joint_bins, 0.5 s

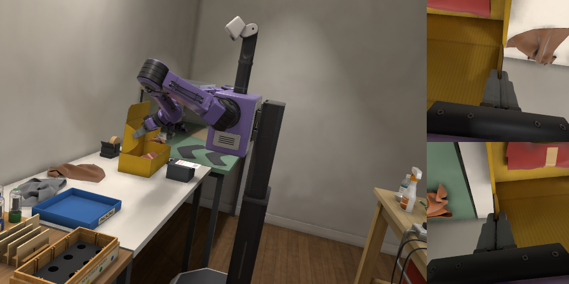R joints 109 70 70 126 -86 -77 71, 501 -235 195, 46 9 -89, -19 98 0, 6. L joints 119 34 55 135 -111 -83 135, 472 81 191, 74 -4 -68, 6 100 0, 5. Torso joints 765. Base. Camera -161 1491 554, 19 -96 -22, -96 -23 17

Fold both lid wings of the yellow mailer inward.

122 121 134 129 125 116 161 20 128 110 131 118 149 112 153 19 128 128 128 128
